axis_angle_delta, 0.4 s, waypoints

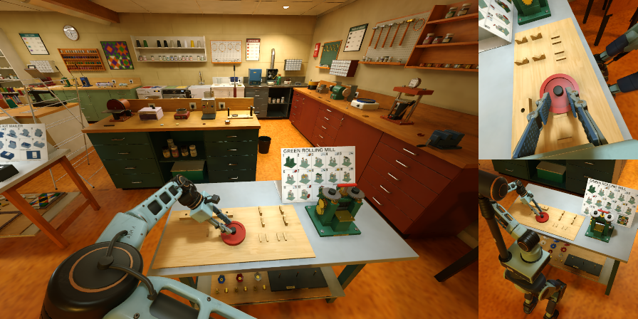R 429 235 75, 10 -57 -82, -98 -17 0, 38. Base. Camera 9 143 678, 84 8 -54, 9 -100 0

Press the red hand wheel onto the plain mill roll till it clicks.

position: 0.3 -2.1 -2.8; rotation: 0.23 -0.97 -0.06 0.5
base: 0.0 0.0 0.0
